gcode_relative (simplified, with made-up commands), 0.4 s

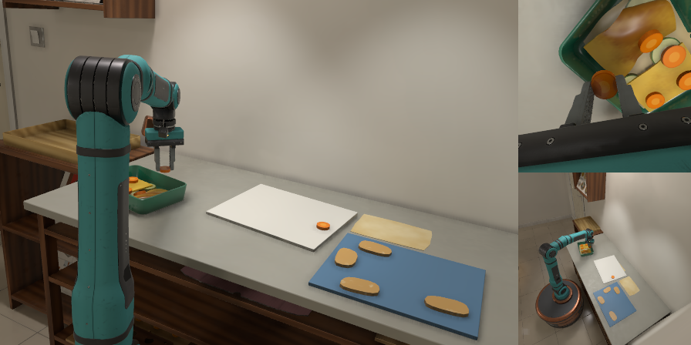R 616 228 101, 0 -1 -100, -71 71 -1, 32. Camera -574 -574 600, 87 35 -33, 40 -92 7

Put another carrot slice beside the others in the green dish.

G91 G1 X-5.5 Y53.0 Z0.2 A0.0 B0.0 C0.0 S30.7
